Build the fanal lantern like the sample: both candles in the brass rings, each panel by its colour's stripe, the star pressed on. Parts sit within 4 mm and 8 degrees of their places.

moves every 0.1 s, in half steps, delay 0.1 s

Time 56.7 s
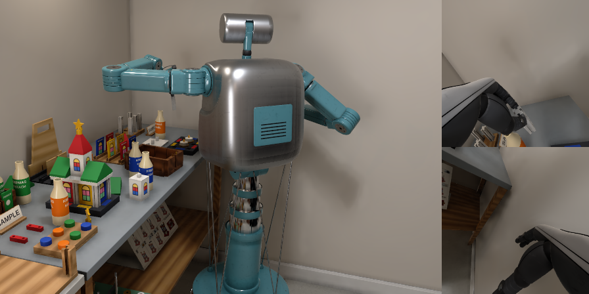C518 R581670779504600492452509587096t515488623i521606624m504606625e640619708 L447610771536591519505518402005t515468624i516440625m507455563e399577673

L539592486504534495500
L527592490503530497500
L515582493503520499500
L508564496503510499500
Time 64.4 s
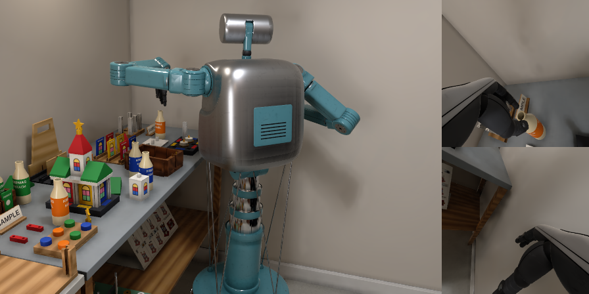C518 R581670779504600492452509587096t515488623i521606624m504606625e640620708 L431622782513599506548499412017t515475624i516431626m507457574e403574692

L453502519495464507500
L453504519496462505500
L450504520496462505500
L448506520496464505500
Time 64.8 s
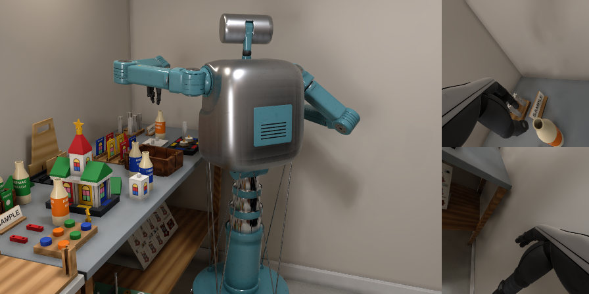C518 R581670779504600492452509587096t515488623i521606624m504606625e640620708 L422622785508599506567500426017t515475624i516431626m507457574e405574696

L448508522494464506500
L447512523494462506500
L444516525494462504500e526496541
L441524523494464504500
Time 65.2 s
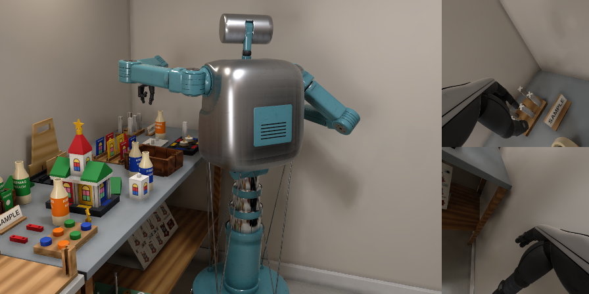C518 R581670779504600492452509587096t515488623i521606624m504606625e640620708 L411624790503600504585500448017t515475624i516431626m507457574e409574704

L443532522497468503500
L450546520497474503500
L464548517497484503500
L480544510499494502500
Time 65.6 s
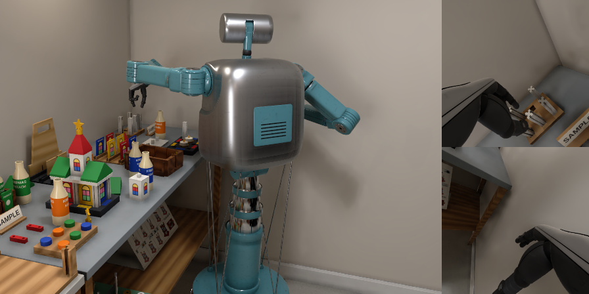C518 R581670779504600492452509587096t515488623i521606624m504606625e640619708 L398632795500600500596500471017t515475624i516431626m507457574e417578715

L492532504
L498520499
L500510500
hold
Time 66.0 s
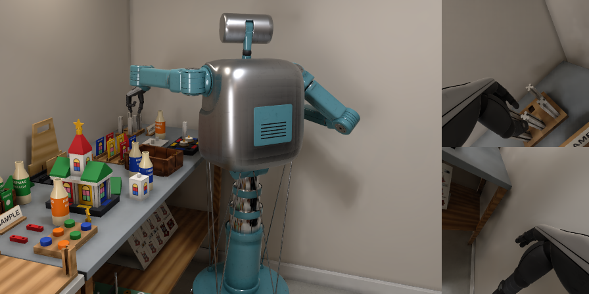C518 R581670779504600492452509587096t515488623i521606624m504606625e640619708 L396638796500600500596500472017t515475624i516431626m507457574e417580715

hold
L500510500
L498520499
L498528499
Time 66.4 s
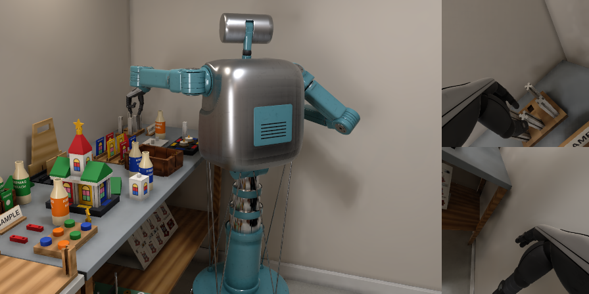C518 R581670779504600492452509587096t515488623i521606624m504606625e640619708 L396640796500600500596500472017t515475624i516431626m507457574e417581715

L500530500
L502526501
L500518500
hold
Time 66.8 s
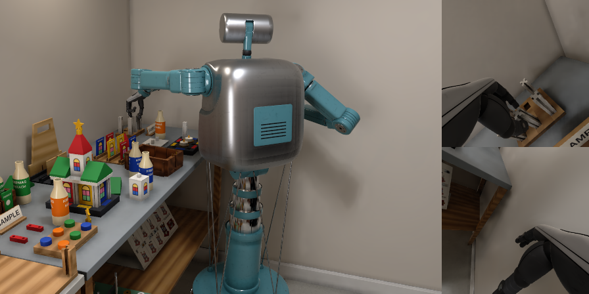C518 R581670779504600492452509587096t515488623i521606624m504606625e640619708 L396646796500600500596500472017t515475624i516431626m507457574e418585716

L500504500
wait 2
Lt500497500i499503500
Lt500495500i500505500
Lt500495500i500506500
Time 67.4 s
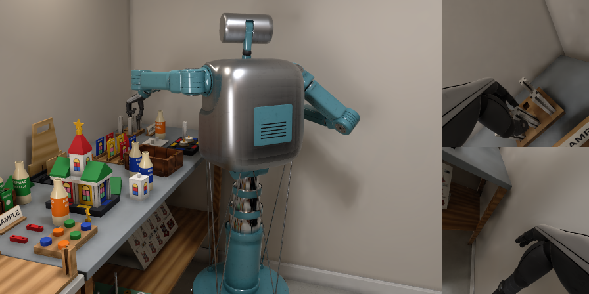C518 R581670779504600492452509587096t515488623i521606624m504606625e640619708 L396646796500600500596500472013t515473624i515433626m507457574e418585716

Lt500495500i500506500
Lt500496500i500506500
Lt500496500i501506500
Lt500500499i501503500
